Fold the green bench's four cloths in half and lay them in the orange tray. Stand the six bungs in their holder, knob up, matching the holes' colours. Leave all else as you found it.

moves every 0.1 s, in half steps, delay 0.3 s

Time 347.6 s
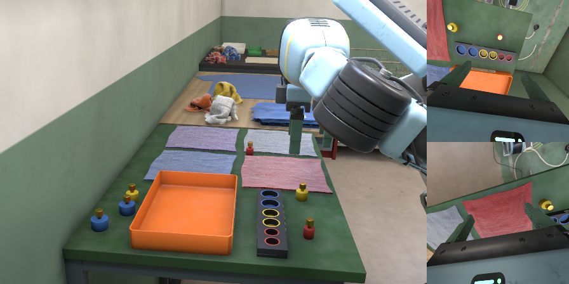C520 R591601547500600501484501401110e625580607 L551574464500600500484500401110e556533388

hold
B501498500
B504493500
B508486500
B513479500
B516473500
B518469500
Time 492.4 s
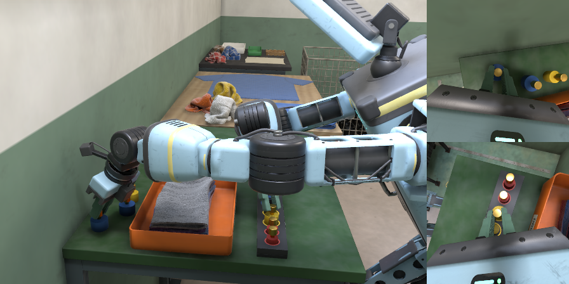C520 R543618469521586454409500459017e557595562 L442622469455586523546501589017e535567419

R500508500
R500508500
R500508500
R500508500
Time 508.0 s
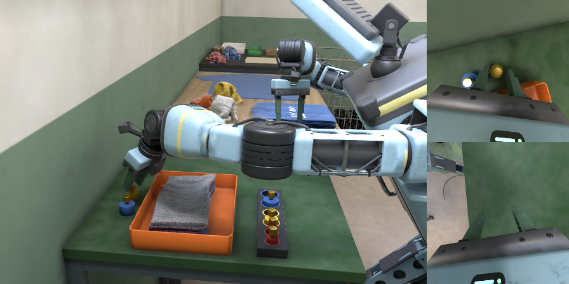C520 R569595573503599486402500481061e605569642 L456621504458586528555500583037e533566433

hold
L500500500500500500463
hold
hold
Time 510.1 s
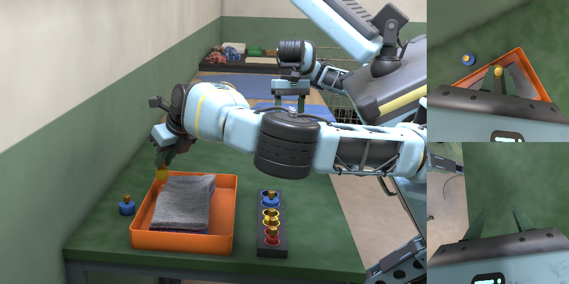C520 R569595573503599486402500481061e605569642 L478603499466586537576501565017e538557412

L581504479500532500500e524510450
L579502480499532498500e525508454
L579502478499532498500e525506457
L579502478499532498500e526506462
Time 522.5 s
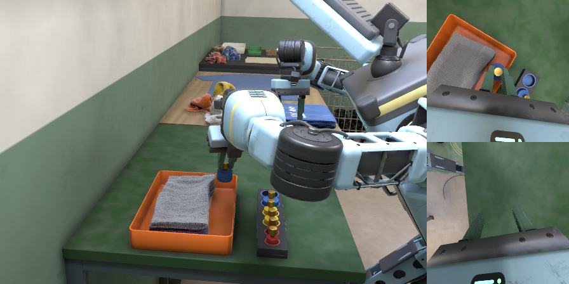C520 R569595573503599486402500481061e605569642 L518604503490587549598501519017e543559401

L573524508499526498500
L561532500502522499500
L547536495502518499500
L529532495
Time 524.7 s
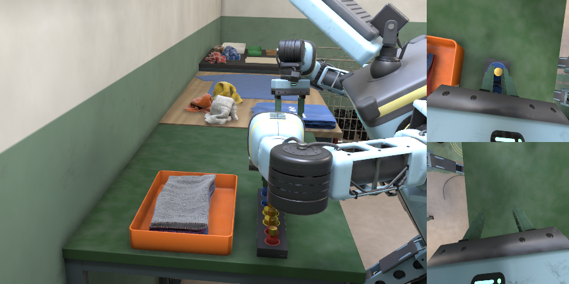C520 R569595573503599486402500481061e605569642 L547619507508587549599500484017e541566402

hold
hold
hold
hold
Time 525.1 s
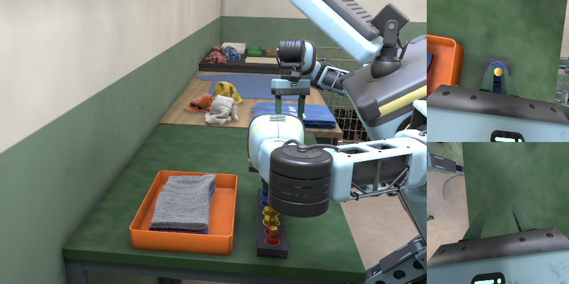C520 R569595573503599486402500481061e605569642 L547620507508586550599500484017e541567402

hold
L500500500500500500514
hold
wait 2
L500496500
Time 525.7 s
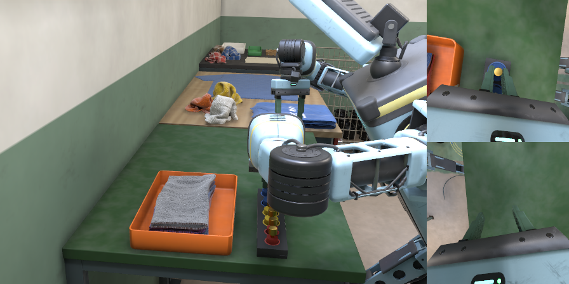C520 R569595573503599486402500481061e605569642 L547620507508587549599500484022e541567402

L500484500
L500472500498500501503
L500460500
L502454499500502500505
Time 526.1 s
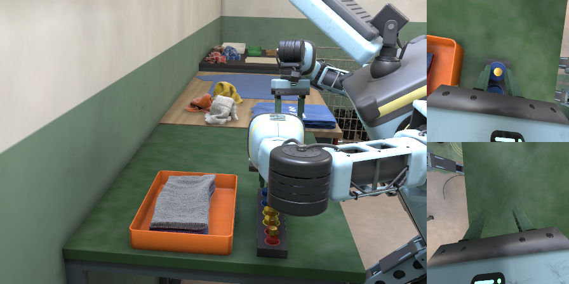C520 R569595573503599486402500481061e605569642 L547619507508587550599500484031e541567402

L501458492
L501462479497500500506
L500462464493502501500
Re499500498 L498464450491504502506e524474466
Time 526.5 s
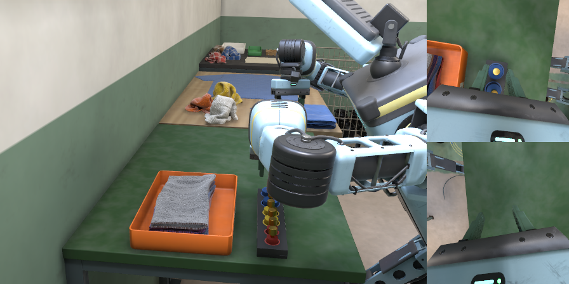C520 R569595573503599486402500481061e605569642 L547610507507587549599501483039e542563402

L497470438491506502500e531478455
L496476431491506502506
L496480431488508502500
L496478431488508502506
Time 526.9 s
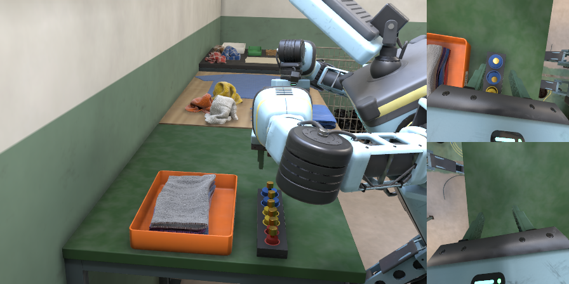C520 R569595573503599486402500481061e605570642 L547602498507589545598501482051e545558397

L496478431490506503500
L495480430490506503505
L495480430488508502500
L495480430488508502506e538492464
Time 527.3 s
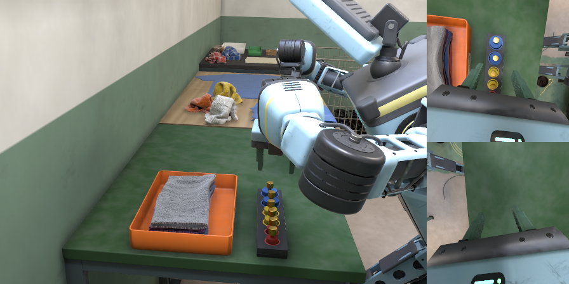C520 R569595573503599486402500481061e605570642 L546598483508592538597501477063e552556388

L495480430490506503500
L498480433490506503504
L497482438491506502500
L496484450493506501500
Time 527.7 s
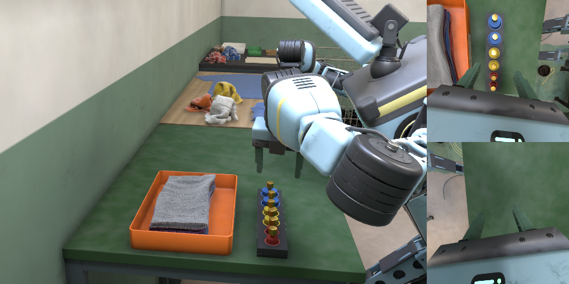C520 R569595573503599486402500481061e605570642 L544593468508595530596501472074e560556379

L497488464493504501500
L498492476
hold
L499500498500500500503
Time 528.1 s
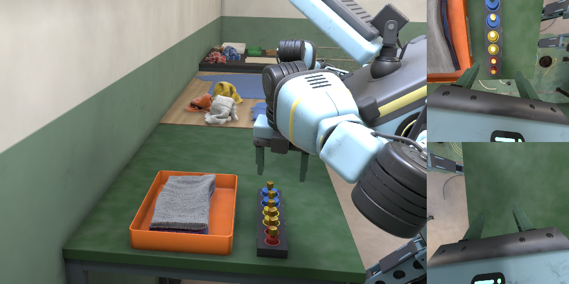C520 R569595573503599486402500481061e605570642 L544589456507597524595501467078e567556373

hold
hold
hold
hold
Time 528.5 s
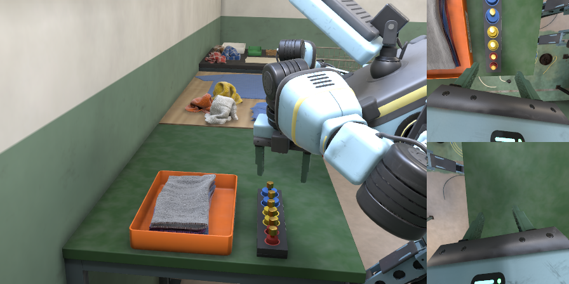C520 R569595573503599486402500481061e605570642 L544589454507597523594501467081e569556372

hold
hold
hold
hold
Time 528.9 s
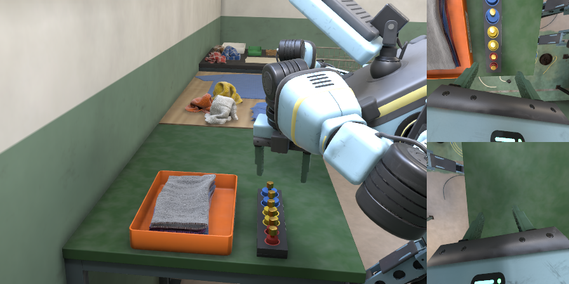C520 R569595573503599486402500481061e605570642 L543589454507597523594501467081e569556372

hold
hold
hold
hold
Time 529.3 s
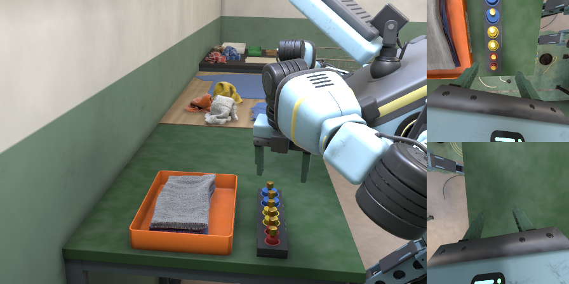C520 R569595573503599486402500481061e605570642 L543589454507597523594501467081e569556372

done
